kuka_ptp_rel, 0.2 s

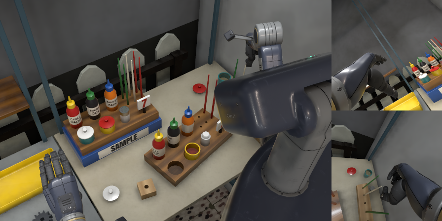R joints 72 38 -19 103 8 -98 12, 346 -600 250, 5 -5 -100, 50 -86 7, 12, tips 17 28 106, 17 66 108, 6 44 74, -10 40 66, -21 39 59. L joints -46 -10 41 111 82 -24 -71, 507 79 254, 75 -43 -50, -43 25 -87, 96, tips 15 12 123, 21 -106 124, 4 -106 125, -13 -107 122, -28 -104 102. Torso joints 640. Base. Camera 2 336 1070, 39 -54 -75, -81 -59 0

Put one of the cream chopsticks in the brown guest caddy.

R: PTP_REL {A1 -0.04, A2 -2.00, A3 -0.27, A4 -0.24, A5 -1.00, A6 1.49, A7 0.19}
R: GRIP(4.2)
R: SET_thumb({thumb_x 0.0, thumb_y 2.5, thumb_z 0.0})
R: SET_index({index_x 0.1, index_y -2.5, index_z 0.0})
